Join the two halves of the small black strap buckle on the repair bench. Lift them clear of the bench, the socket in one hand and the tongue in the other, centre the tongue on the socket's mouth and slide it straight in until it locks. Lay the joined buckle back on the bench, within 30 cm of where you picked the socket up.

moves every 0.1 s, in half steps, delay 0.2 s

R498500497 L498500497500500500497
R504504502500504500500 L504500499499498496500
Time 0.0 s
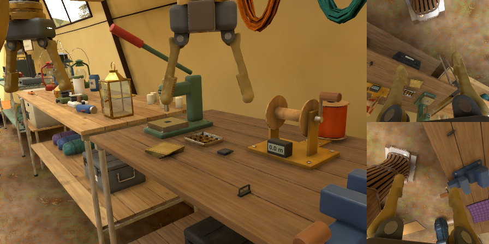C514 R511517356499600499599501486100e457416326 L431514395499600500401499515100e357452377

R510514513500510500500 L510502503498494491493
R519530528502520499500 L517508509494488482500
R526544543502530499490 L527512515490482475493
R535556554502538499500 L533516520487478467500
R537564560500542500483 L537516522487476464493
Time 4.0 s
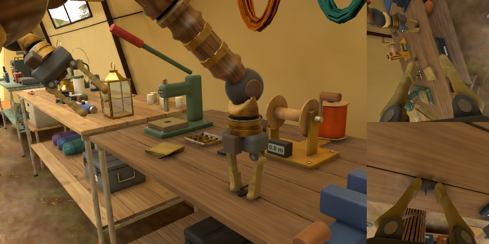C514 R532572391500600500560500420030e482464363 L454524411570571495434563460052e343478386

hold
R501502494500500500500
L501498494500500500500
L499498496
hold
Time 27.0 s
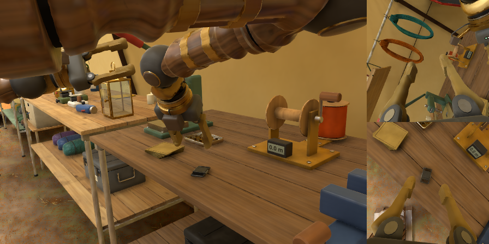C514 R506549409523581554592499462055e538484317 L474500419597481517525581446054e351521379

hold
hold
hold
hold
hold
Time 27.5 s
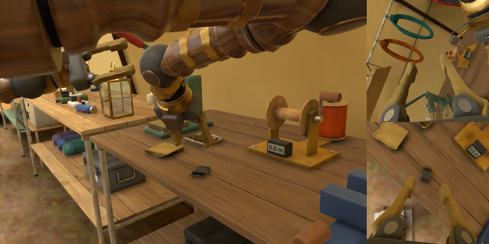C514 R506548409523581554592499462055e538483317 L474500419597482517525581446054e351521379

hold
hold
hold
hold
hold
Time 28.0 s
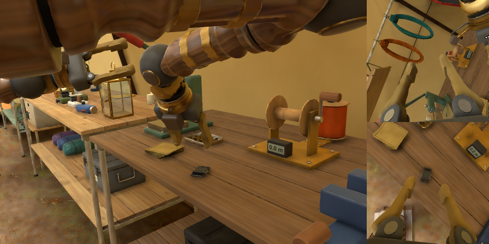C514 R506548409523581554592499462055e538483317 L474500419597482517525581446054e351521379

done
